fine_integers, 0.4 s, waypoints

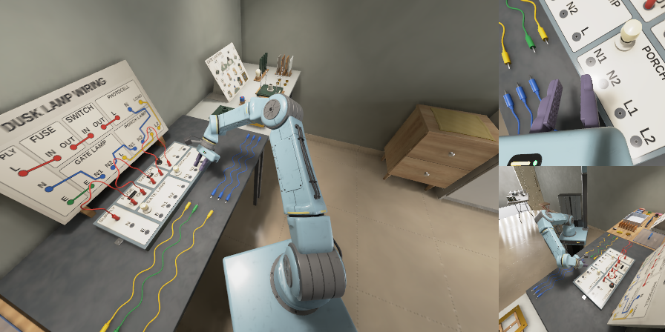R 566 257 89, -42 62 -66, 83 56 0, 27. Base. Camera 15 165 677, 63 -17 -76, -26 -97 0
56564,25658,8907,-10963,-20751,-5007,2675,0,0,0

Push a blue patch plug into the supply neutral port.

49020,22315,6591,-8753,-22959,-3177,2675,-17,-10,1
